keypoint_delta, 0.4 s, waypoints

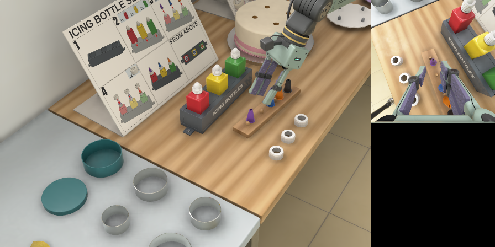R 155 779 979, -44 87 -22, -45 0 89, 34. Base. Camera 869, -4 66 75, 100 5 0

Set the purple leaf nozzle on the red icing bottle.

R475548488 B500500500
